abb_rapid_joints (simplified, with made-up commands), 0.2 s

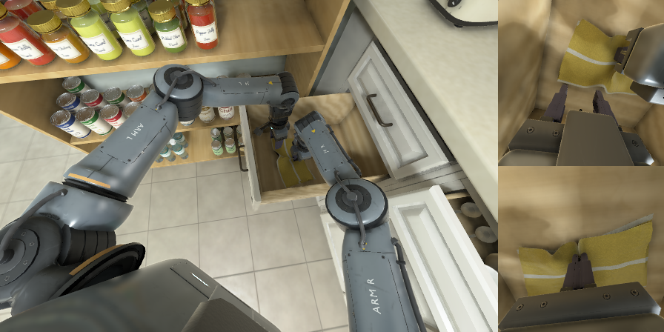R joints 81 -16 -130 30 -61 27 11, 598 6 465, 1 0 -100, -70 -71 -1, 3. L joints 87 16 -106 62 -70 9 96, 592 122 526, -1 -9 -100, -67 -74 7, 50. Torso joints 317. Base. Head 31 69. Camera 208 29 1184, 31 19 -93, 52 -85 0
T_ROB_R: MoveAbsJ [81.1,-16.0,-130.3,29.6,-60.8,26.7,10.6], v10, fine, tool0;
T_ROB_R: g_MoveTo 2.6;
T_ROB_L: MoveAbsJ [86.6,16.3,-106.4,62.3,-69.5,8.8,95.8], v10, fine, tool0;
T_ROB_L: g_MoveTo 50.3;
Set_torso [316.5];
Set_base [0.0,0.0,0.0];
Set_head [31.4,68.8];

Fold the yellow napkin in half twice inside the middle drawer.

T_ROB_R: MoveAbsJ [81.2,-15.6,-129.8,30.4,-61.0,26.3,10.7], v20, fine, tool0;
T_ROB_R: g_MoveTo 0.1;
T_ROB_L: MoveAbsJ [86.6,16.3,-106.4,62.4,-69.6,8.8,95.8], v10, fine, tool0;
Set_base [-0.1,0.0,0.0];
